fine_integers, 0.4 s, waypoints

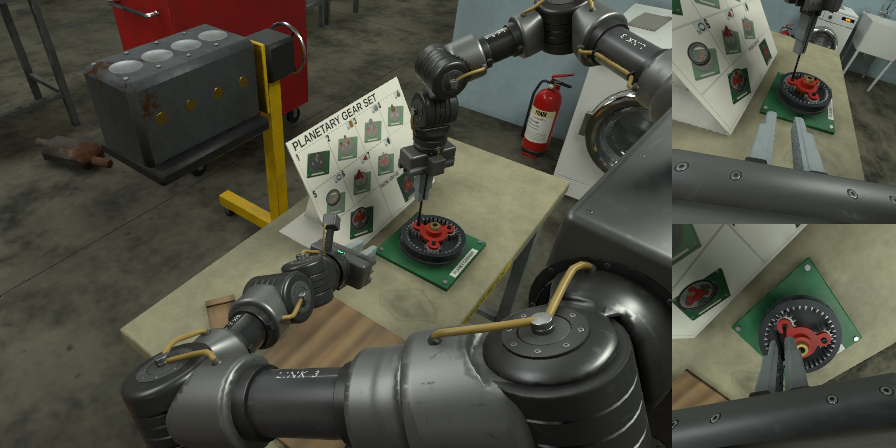R 540 -272 141, 0 1 -100, -36 -93 -1, 5. L 510 -47 143, 19 -91 -38, -98 -21 0, 19. Base. Camera 45 527 821, 53 -56 -64, -72 -69 1
54006,-27213,14123,-30808,5823,-4,456,50983,-4705,14323,16687,-13520,11253,1859,0,0,0

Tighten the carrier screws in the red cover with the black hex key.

53957,-27191,13645,-30519,7202,9,42,50971,-4697,14335,16675,-13518,11265,1858,15,-2,-2
